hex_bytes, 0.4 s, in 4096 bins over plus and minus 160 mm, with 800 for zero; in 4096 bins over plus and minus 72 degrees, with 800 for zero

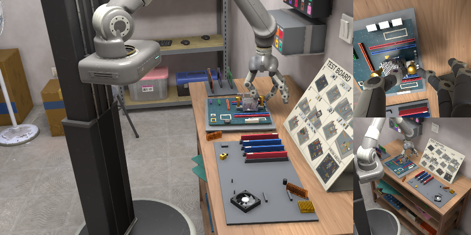R 307 625 1379, 0 100 0, 96 0 -29, 21, tips 0 -24 175, 30 95 176, 0 21 177, -30 94 176. Base. Camera 717, -3 46 89, 100 7 0

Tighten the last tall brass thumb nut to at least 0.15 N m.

8178017E87FF8007C7D178007E881580091276480082C80B800911772800800800
